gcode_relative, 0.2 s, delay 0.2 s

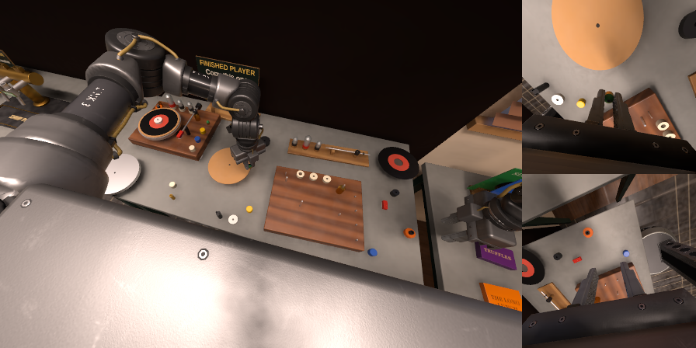R 347 -429 252, 0 0 -100, -99 17 0, 39. L 474 154 143, 0 1 -100, 70 -72 -1, 15. Base. Camera 114 17 752, 47 12 -87, 25 -97 0

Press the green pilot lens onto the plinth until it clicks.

T2 G91 G1 X16.8 Y-25.6 Z11.5 A0.0 B0.3 C-3.0 S0.3
